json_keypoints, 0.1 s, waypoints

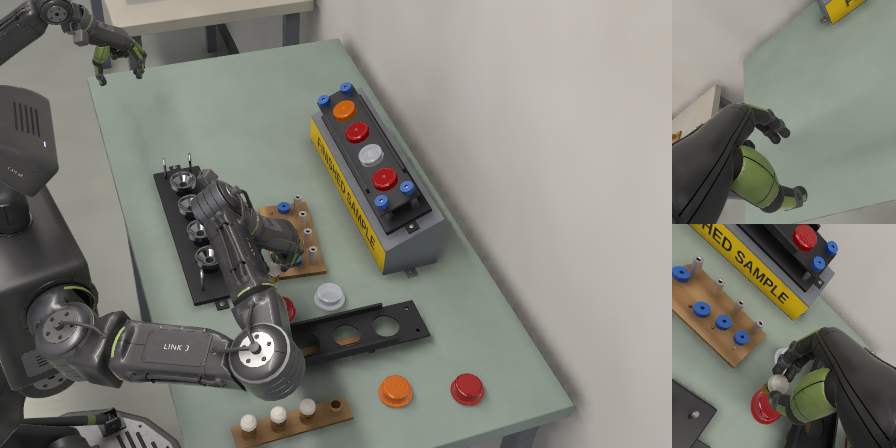R 413 -155 101, 0 -1 -100, 100 -9 0, 17, tips 15 31 124, 24 63 125, 6 63 125, -10 43 56, -22 42 51. L 370 474 133, 1 1 -100, -100 4 -1, 62, tips 15 -8 124, 24 -85 125, 7 -85 125, -10 -40 66, -21 -39 60. Base. Camera -95 -1113 1261, 40 60 -70, 86 -51 5
{"right": {"points": [413.8, -153.8, 220.9, 394.9, -153.1, 100.9, 431.6, -156.3, 100.8], "thumb": [14.9, 31.0, 124.0], "index": [23.7, 62.7, 125.0], "middle": [6.0, 62.8, 124.7], "ring": [-10.4, 42.5, 55.5], "little": [-21.9, 41.6, 50.6]}, "left": {"points": [369.1, 473.6, 253.4, 329.2, 476.2, 133.1, 411.3, 472.6, 133.8], "thumb": [14.5, -8.1, 124.3], "index": [23.8, -85.2, 125.5], "middle": [6.6, -85.4, 125.1], "ring": [-10.1, -40.5, 66.2], "little": [-20.9, -39.4, 59.7]}, "base": [0.0, 0.0, 0.000]}

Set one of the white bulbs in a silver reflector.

{"right": {"points": [406.2, -54.8, 223.2, 395.2, -56.6, 103.2, 416.7, -53.0, 103.2], "thumb": [16.0, 46.1, 119.6], "index": [22.9, 54.5, 123.2], "middle": [5.8, 55.6, 121.9], "ring": [-9.8, 42.1, 55.8], "little": [-21.5, 41.6, 50.6]}, "left": {"points": [368.3, 472.9, 254.0, 328.5, 475.5, 133.6, 410.6, 471.7, 134.4], "thumb": [14.6, -8.2, 124.4], "index": [23.8, -85.6, 125.5], "middle": [6.6, -86.0, 125.1], "little": [-21.3, -39.5, 58.9]}, "base": [-0.1, 0.6, 0.000]}
